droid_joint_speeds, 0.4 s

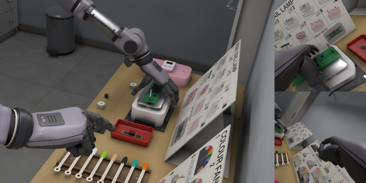R joints -34 23 127 66 -38 -53, 329 -200 293, 35 33 -88, 64 60 48, 0, tips 32 78 95, 26 110 122, 5 41 64, -11 37 59, -27 36 54. L joints -15 16 74 30 -25 -13, 329 388 51, -2 -5 -100, -100 -1 2, 96, tips 15 28 116, 28 -120 115, 5 -122 116, -18 -121 112, -43 -115 93. Torso joints 700. Base. Camera 539 -684 759, -21 82 -53, 95 30 10

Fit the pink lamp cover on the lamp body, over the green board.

[0.00, 0.00, 0.00, 0.00, 0.00, 0.00, 1.00, 0.000, 0.000, 0.000, 0.000, 0.000, 0.000, 0.000, 0.000, 0.000, 0.000, 0.000, 0.000, 0.000, 0.000, 0.000, -0.12, 0.05, 0.27, -0.13, -0.12, 0.21, 0.00, 0.000, 0.000, 0.000, 0.000, 0.000, 0.000, 0.000, 0.000, 0.000, 0.000, 0.000, 0.000, 0.000, 0.000, 0.000, 0.000, 0.000, 0.000, 0.000]
